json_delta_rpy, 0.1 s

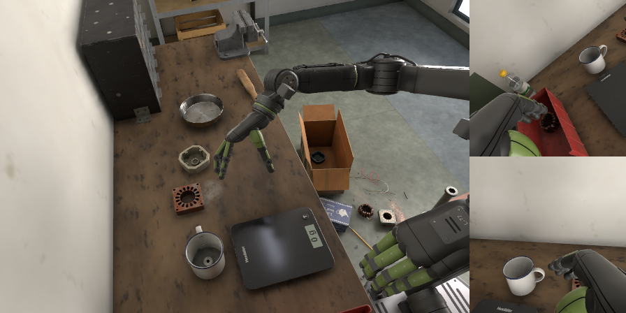R 594 -334 1017, 11 67 -74, 99 -9 7, 96, tips 15 -12 123, 21 106 124, 4 106 125, -13 107 122, -28 104 102. L 424 -28 1120, 0 0 -100, -100 0 0, 96, tips 15 12 123, 21 -106 124, 4 -106 125, -13 -107 122, -28 -104 102. Camera 690 106 1610, -10 -63 -77, -97 24 -7

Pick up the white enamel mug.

{"right": {"position": {"x": 19.0, "y": 5.7, "z": -7.8}, "rotation": {"roll": 3.4, "pitch": 0.0, "yaw": -0.6}}}
